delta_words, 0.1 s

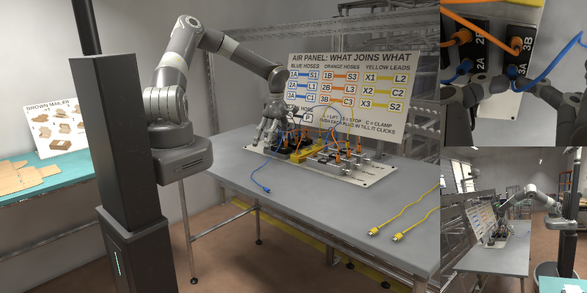R 212 439 1322, -2 100 0, -73 -1 -68, 6, tips 0 -18 158, 30 108 170, 0 12 160, -30 108 169. Base. Camera 521, -3 32 95, 100 8 0

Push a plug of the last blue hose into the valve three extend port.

R up 1 tipaway 0 open 15t500495500i500517487m500510500r500514490 B500500500
